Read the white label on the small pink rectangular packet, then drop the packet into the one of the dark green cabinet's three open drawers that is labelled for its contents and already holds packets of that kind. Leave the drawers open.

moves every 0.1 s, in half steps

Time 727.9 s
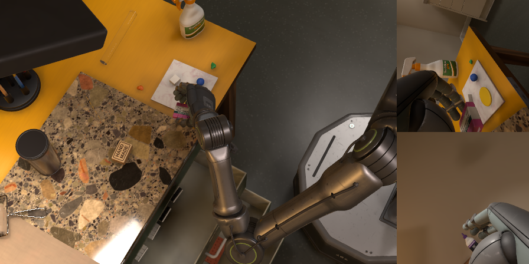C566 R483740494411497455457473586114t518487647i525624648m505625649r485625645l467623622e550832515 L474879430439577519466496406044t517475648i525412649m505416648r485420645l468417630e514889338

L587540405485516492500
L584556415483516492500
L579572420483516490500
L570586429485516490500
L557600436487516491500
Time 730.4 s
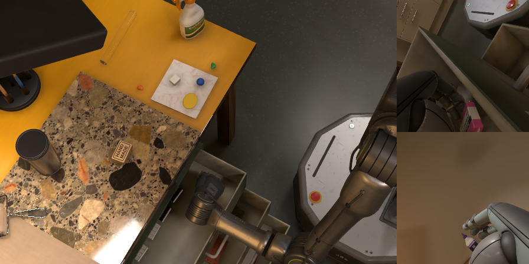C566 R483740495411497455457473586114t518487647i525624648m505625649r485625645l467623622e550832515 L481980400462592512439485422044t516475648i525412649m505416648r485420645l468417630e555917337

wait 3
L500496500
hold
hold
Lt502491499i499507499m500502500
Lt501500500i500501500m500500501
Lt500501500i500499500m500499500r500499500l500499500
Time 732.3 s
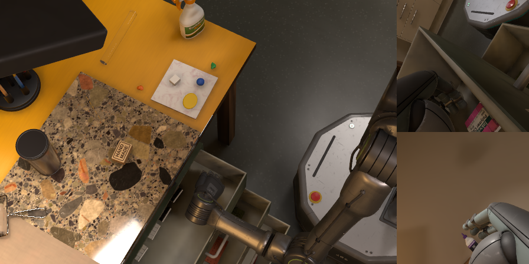C566 R483740495411497455457473586114t518487647i525624648m505625649r485625645l467623622e550832515 L481980400462592512439485422065t517486648i526403650m505403649r485403645l468401630e555916337

L503464490502498502500
L504440482
L508420479504498502500
L513406477504500504500
L520394480504500504500
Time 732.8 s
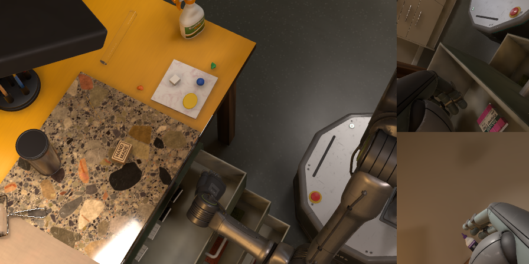C566 R483740494411497455457473586114t518487647i525624648m505625649r485625645l467623622e550832515 L482965396460590514440485421065t517486648i526403650m505403649r485403645l468400630e555912328

L528388483t500503500i499497499m500497500r500496500l500496500
L534386486502502502500t500506500i499493499m500493500r500493500
L535388490t500509500i500491500m500490500r500491500l500493499
L533394494498502498500t501511500i500490500m500490500r500490500l500492498
L524402501t501511500i500490500m500490500r500489500l500491497
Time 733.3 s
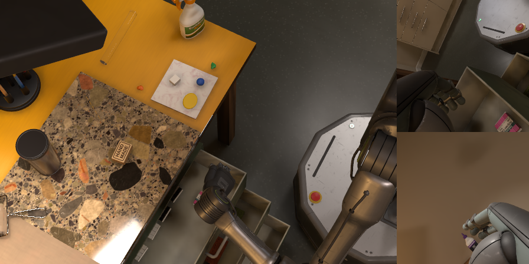C566 R483740494411497455457473586114t518487647i525624648m505625649r485625645l467623622e550832515 L489941393459590514439484422089t518497648i525391649m504391649r485390645l468390628e552902313

L513410506496500496500t500511500i500490500m500490500r500489500l499490496
L505422509496500496500t500511500i500494501m500489500r500490500l499491496
L501434508t500510499i500490499m500489500r500490500l499492496
L499452508498500496500i500493499
hold
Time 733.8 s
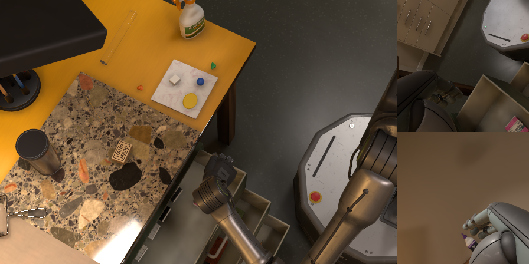C566 R483740495411497455457473586114t518487647i525624648m505625649r485625645l467623622e550832515 L490927395462592512439485422114t518512647i525376648m504376649r485375645l466377623e543894310

hold
hold
L502496500
hold
hold
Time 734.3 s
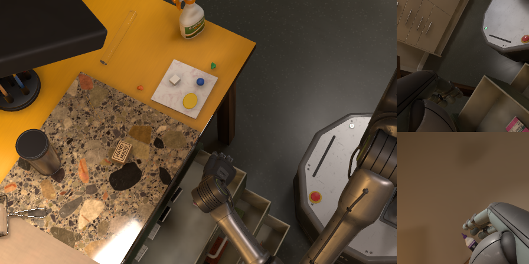C566 R483740494411497455457473586114t518487647i525624648m505625649r485625645l467623622e550832515 L489926395462592512439485422114t518513647i525376648m504375649r485375645l466377623e542893310

hold
hold
hold
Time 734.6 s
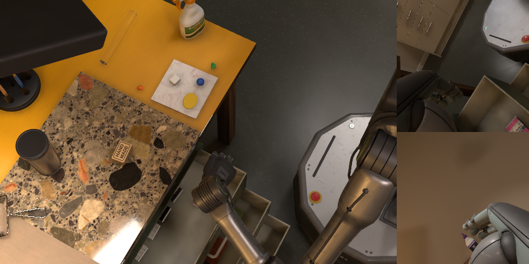C566 R483740494411497455457473586114t518487647i525624648m505625649r485625645l467623622e550832515 L489926395462592512439485422114t518513647i525376648m504375649r485375645l466377623e542893310

hold
hold
hold
hold
hold
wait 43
done
